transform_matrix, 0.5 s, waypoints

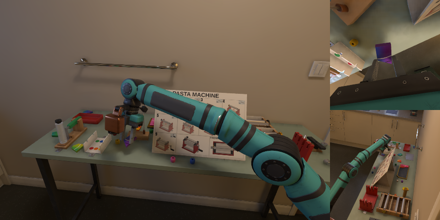R 764 718 921, -16 21 -97, -66 -75 -5, 39. Base. Camera 119 751 1343, 87 -28 -41, -29 -96 3
matrix: 0.731 -0.663 -0.159 0.764 -0.633 -0.747 0.206 0.718 -0.256 -0.050 -0.965 0.921; gripper: 0.039
base: 0.000 0.000 0.000

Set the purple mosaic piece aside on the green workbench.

matrix: 0.689 -0.675 -0.265 0.755 -0.628 -0.738 0.246 0.712 -0.362 -0.003 -0.932 0.882; gripper: 0.036
